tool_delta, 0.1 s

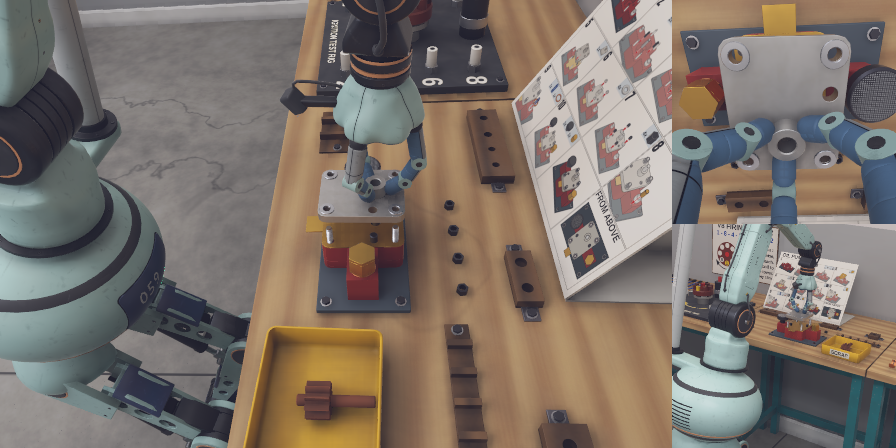R 20 421 469, -4 100 2, 57 0 82, 19, tips 0 -16 146, 17 9 146, -15 9 146. Base. Camera 1359, -5 72 69, 100 7 0

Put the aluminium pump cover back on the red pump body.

R500500504500500500485t500523486i468483477m530485479 B500500500
